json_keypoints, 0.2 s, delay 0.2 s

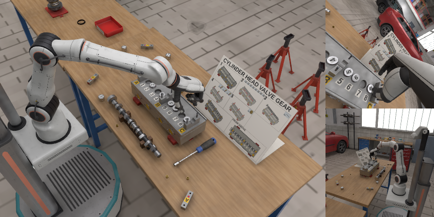R 535 -451 174, -2 -20 -98, 100 -9 0, 31, tips 21 31 176, 21 103 178, 9 62 103, -14 58 88, -31 57 79. Base. Camera -123 -1040 1178, 43 49 -76, 75 -66 0
{"arm": {"points": [537.0, -426.6, 291.9, 509.7, -448.7, 174.4, 560.1, -453.3, 174.4], "thumb": [21.2, 30.5, 176.3], "index": [21.3, 102.8, 177.7], "middle": [8.9, 62.0, 102.8], "ring": [-13.9, 58.1, 88.2], "little": [-30.9, 56.5, 78.9]}, "base": [0.0, 0.0, 0.000]}

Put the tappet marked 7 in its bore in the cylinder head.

{"arm": {"points": [604.3, -361.8, 292.4, 577.4, -379.1, 174.1, 626.9, -383.7, 173.9], "thumb": [21.5, 30.3, 176.3], "index": [21.3, 102.5, 177.7], "middle": [8.3, 62.0, 104.9], "ring": [-13.8, 57.8, 92.5], "little": [-30.0, 55.6, 84.9]}}
